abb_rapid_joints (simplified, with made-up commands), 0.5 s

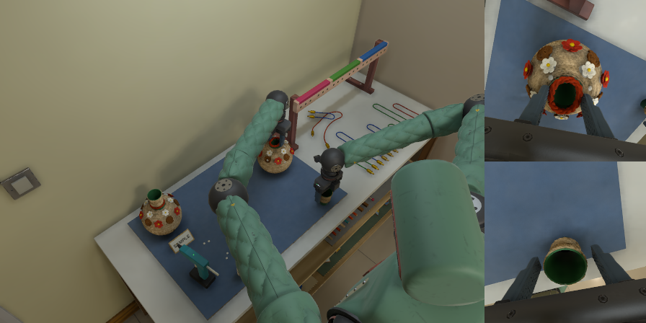R joints 71 75 -101 127 -113 70 -120, 532 -393 846, 0 0 -100, -6 -100 0, 76. L joints 78 -16 -87 50 76 -87 -13, 813 -390 950, 0 0 -100, -98 -19 0, 49. Torso joints 756. Base. Camera 53 427 2083, 51 -42 -75, -67 -74 -4
T_ROB_R: MoveAbsJ [71.4,74.8,-101.0,126.9,-113.2,70.5,-119.6], v10, fine, tool0;
T_ROB_R: g_MoveTo 76.3;
T_ROB_L: MoveAbsJ [77.5,-16.0,-86.6,50.1,76.2,-87.1,-12.9], v10, fine, tool0;
T_ROB_L: g_MoveTo 48.9;
Set_torso [756.4];
Set_base [0.0,0.0,0.0];

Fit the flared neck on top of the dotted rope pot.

T_ROB_R: MoveAbsJ [70.9,74.8,-101.1,126.4,-113.3,69.4,-120.0], v20, fine, tool0;
T_ROB_R: g_MoveTo 48.3;
T_ROB_L: MoveAbsJ [77.6,-15.8,-86.6,50.7,76.0,-87.0,-12.6], v10, fine, tool0;
T_ROB_L: g_MoveTo 63.9;
